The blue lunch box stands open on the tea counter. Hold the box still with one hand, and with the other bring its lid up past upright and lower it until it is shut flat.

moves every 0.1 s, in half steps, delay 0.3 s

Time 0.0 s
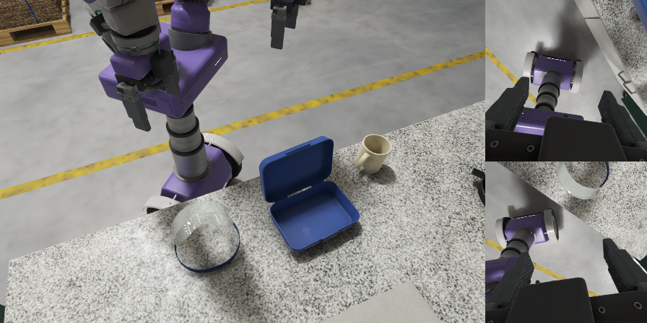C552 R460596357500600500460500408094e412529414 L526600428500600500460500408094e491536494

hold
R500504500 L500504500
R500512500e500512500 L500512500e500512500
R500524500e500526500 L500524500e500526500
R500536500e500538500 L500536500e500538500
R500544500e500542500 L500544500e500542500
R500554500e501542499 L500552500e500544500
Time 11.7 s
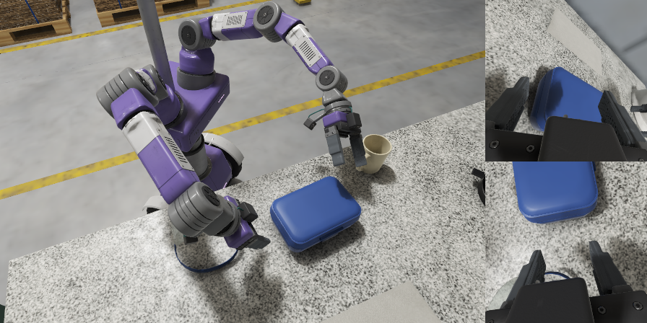C552 R507656325548585523543500410074e439602375 L568648367514542410424447463094e523616484

hold
R500500500
hold
hold
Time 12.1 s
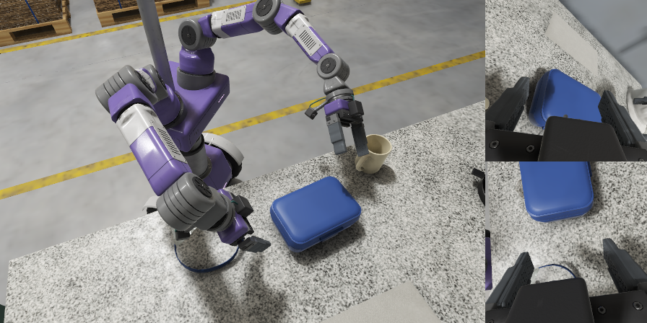C552 R506652324547585523543500410094e439602375 L568645368513543411424447463094e523613486

hold
hold
hold
hold
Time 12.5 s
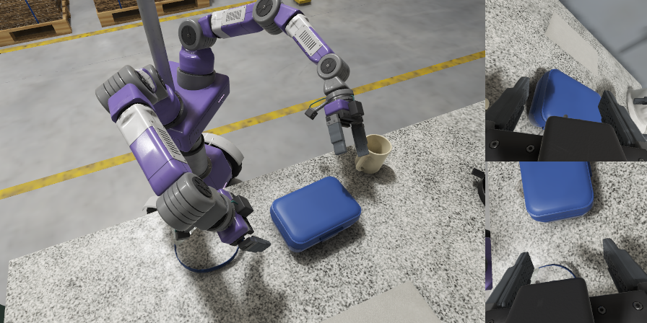C552 R505652324548585523543500410094e439602375 L568645368513543410424447463094e523613486

hold
hold
hold
hold
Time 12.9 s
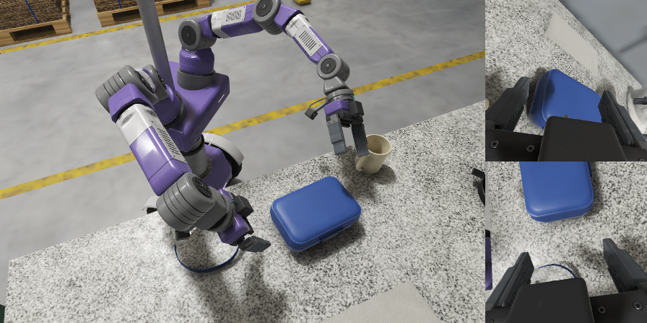C552 R505652324548585523543500410094e439602375 L568645368513542410424447463094e523613486

hold
hold
hold
hold
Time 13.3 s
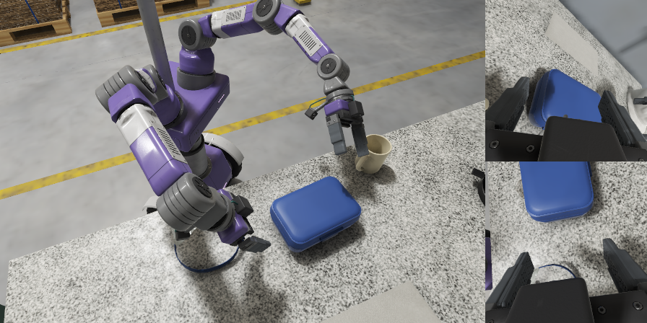C552 R505652324548585523543500410094e439602375 L568645368513542410424447463094e523613486

done
